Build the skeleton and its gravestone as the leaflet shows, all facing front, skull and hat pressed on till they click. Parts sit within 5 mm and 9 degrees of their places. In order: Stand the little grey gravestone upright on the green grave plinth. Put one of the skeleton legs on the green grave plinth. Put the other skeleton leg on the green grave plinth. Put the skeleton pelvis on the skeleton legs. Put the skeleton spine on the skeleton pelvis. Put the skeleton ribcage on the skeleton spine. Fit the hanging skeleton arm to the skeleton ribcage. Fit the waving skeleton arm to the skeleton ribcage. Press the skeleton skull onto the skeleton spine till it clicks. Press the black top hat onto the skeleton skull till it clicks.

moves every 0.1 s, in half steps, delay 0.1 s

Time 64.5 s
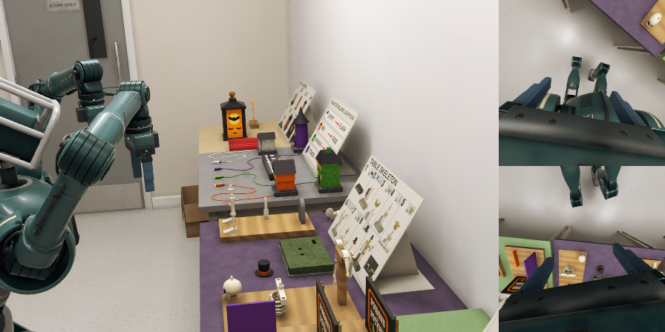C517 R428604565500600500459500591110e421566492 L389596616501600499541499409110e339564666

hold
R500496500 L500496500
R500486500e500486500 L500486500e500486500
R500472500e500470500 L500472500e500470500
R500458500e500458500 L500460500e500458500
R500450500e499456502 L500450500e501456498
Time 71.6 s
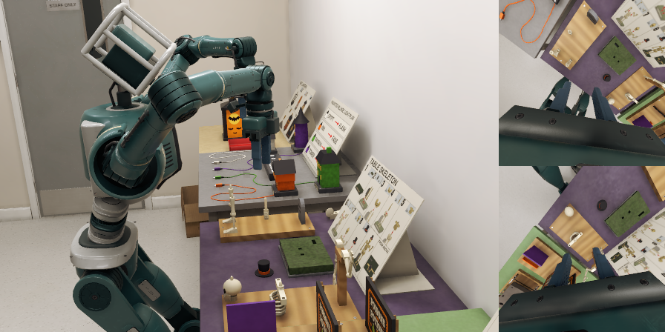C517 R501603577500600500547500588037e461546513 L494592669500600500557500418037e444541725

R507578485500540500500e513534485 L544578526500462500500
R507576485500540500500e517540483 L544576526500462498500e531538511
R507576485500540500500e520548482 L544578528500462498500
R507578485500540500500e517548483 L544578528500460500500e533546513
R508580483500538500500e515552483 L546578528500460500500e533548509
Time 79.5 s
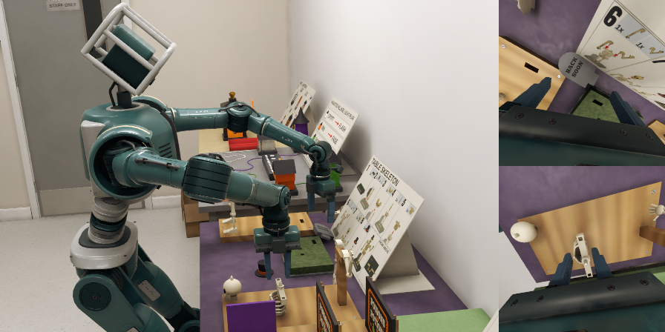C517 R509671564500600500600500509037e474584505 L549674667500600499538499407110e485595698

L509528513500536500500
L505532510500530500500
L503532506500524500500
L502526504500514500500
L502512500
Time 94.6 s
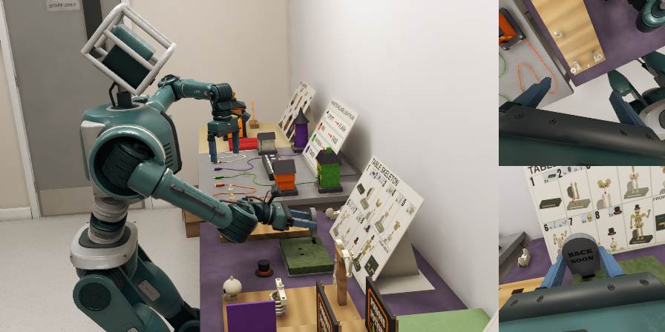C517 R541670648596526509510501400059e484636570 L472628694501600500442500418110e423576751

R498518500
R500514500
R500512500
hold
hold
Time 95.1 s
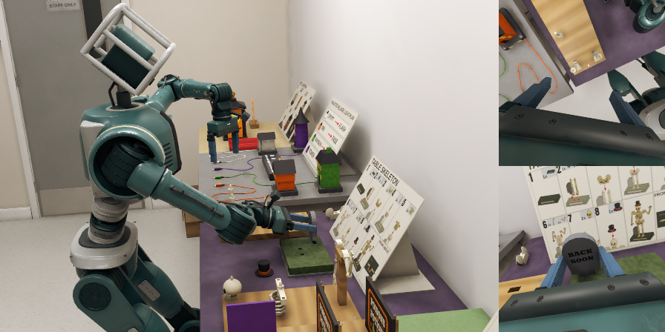C517 R541672648596525509509501400059e483637571 L472628694501600500442500418110e423576751

R500498500500500504500
R500486500
R502478498
R500480498
R500488500
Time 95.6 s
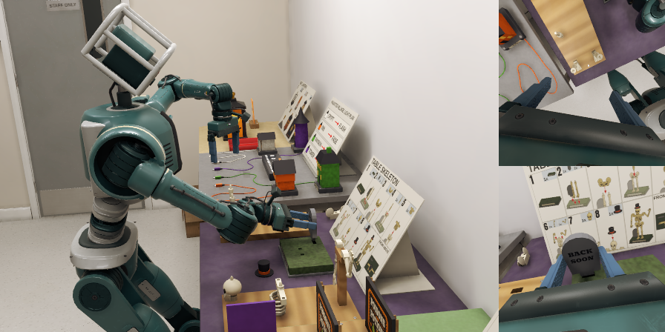C517 R541669648596527509510501400059e484636570 L472628694501600500442500418110e423577751

hold
hold
hold
R500508500
R500516500
R498518500
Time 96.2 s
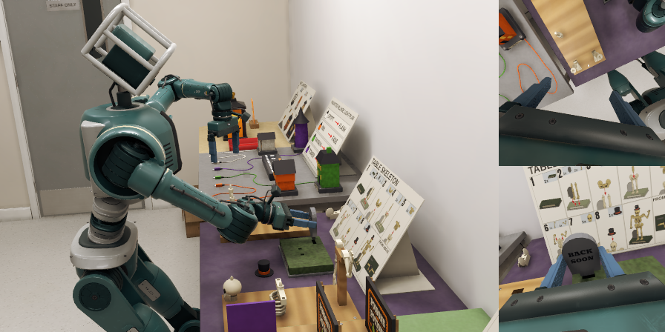C517 R541670648596526509509501400059e484636570 L472628694501600500442500418110e423576751

R500516500
R500514500
R500512500
hold
hold
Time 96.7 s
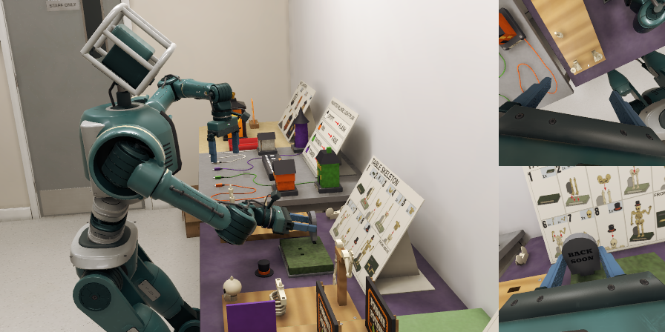C517 R541672648596525509509500400059e483637571 L472628694501600500442500418110e423576751

hold
R500496500
R500484500
R500476500
R500480500e508488497
Re506490501
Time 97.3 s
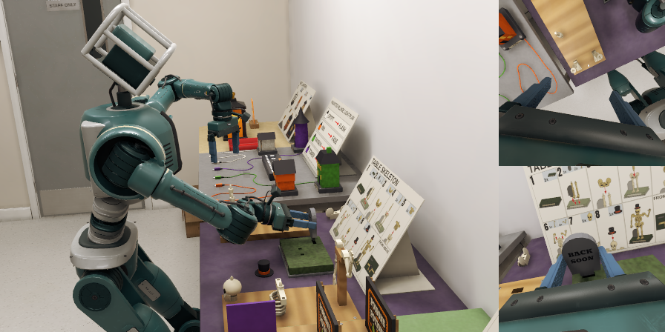C517 R541669648596527509510501400059e484636570 L472628694501600500442500418110e423577751

hold
hold
hold
R498506500
R498514500
R500520500
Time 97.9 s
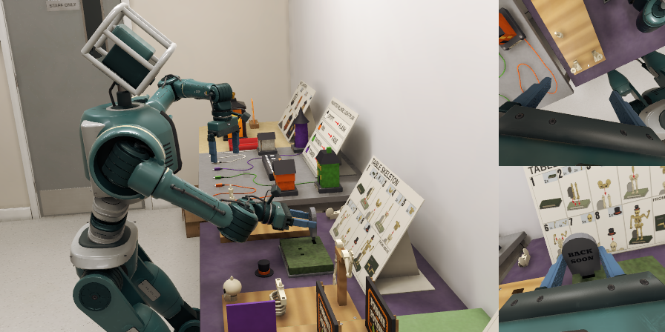C517 R541669648596526509509501400059e484635570 L472628694501600500442500418110e423576751

R500518500
R500514500
R500510500
hold
hold
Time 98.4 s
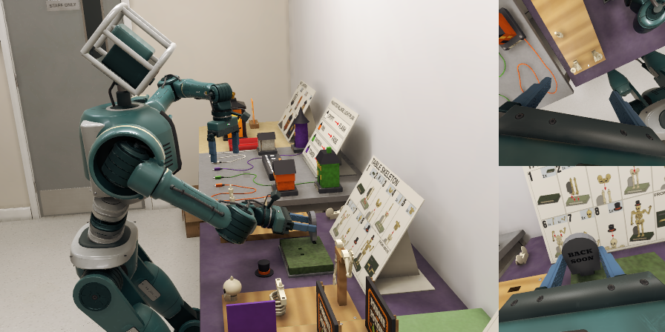C517 R541672648596526509509500400059e483637571 L472628694501600500442500418110e423576751

R500496500
R500484500
R502476498
R500480498
R500490500
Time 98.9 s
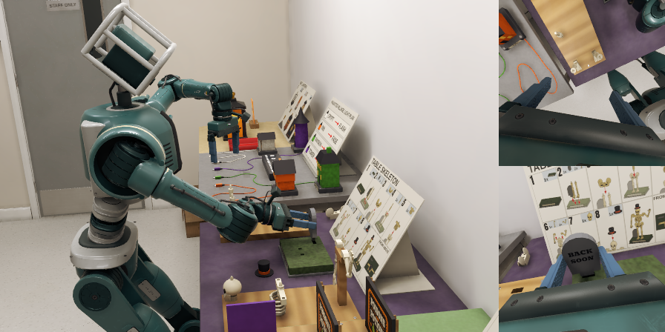C517 R541669648596527509510501400059e484636570 L472628694501600500442500418110e423576751

hold
hold
R500506500
R500514500
R500520500
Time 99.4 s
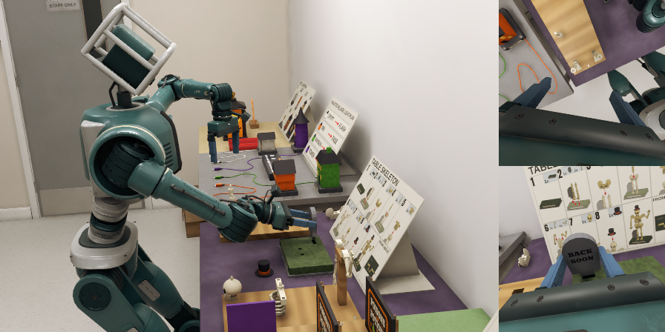C517 R541669648596526509509501400059e484636570 L472628694501600500442500418110e423576751

R500518500
R498514500
R498510500
hold
R500510500
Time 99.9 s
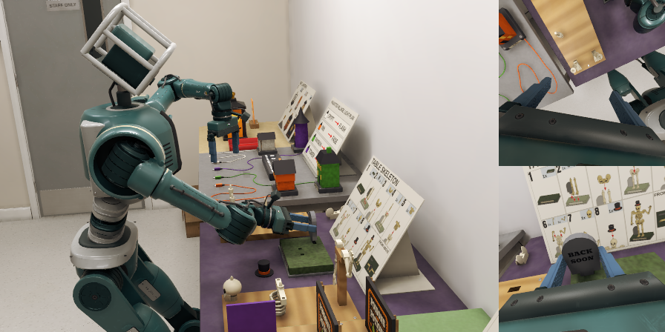C517 R541672648596525509509501400059e483637571 L472628694501600500442500418110e423576751

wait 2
R500496500
R500484500
R502476498
R500480500
R500490500
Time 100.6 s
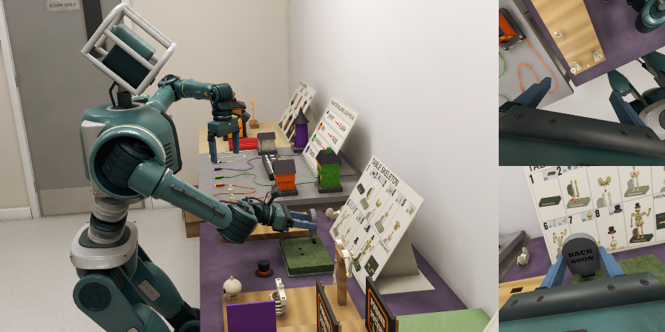C517 R541670648596527509510501400059e484636570 L472628694501600500442500418110e423576751

R500496500
hold
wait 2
R502508500
R504516500
R504520500
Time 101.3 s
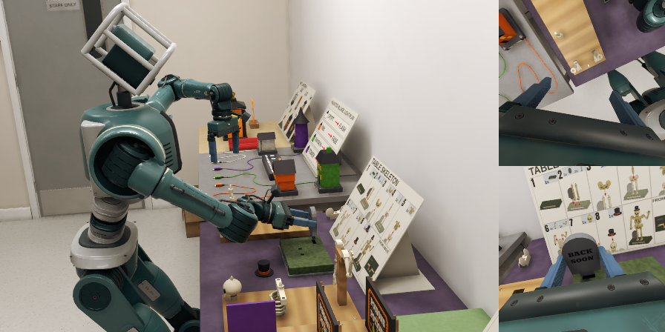C517 R541669648596526509509501400059e484636570 L472628694501600500442500418110e423576751

R502518500
R500514500
R500510500
R500506500
hold
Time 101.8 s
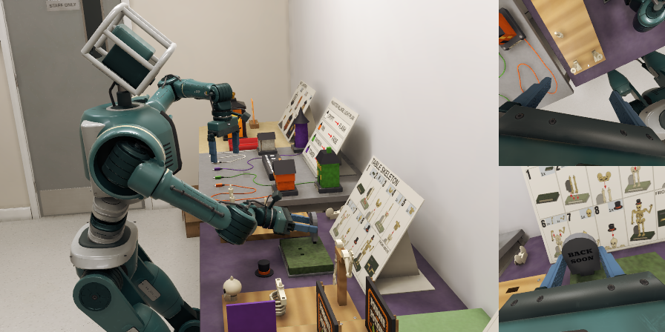C517 R541673648596526509509501400059e483637571 L472628694501600500442500418110e423576751

hold
hold
R500510500
R500520500
R500518500
R500510500
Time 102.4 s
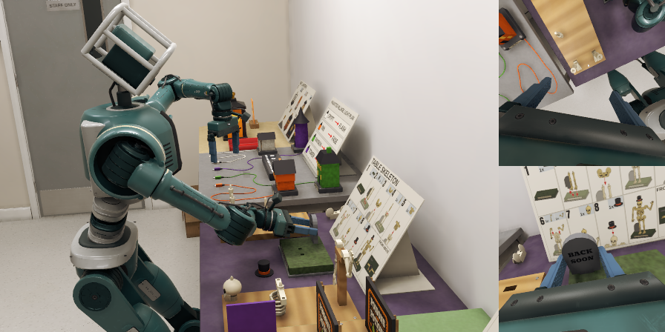C517 R541676648596526509509501400059e482638571 L472628694501600500442500418110e423576751

hold
hold
R500502500500500500518
hold
hold
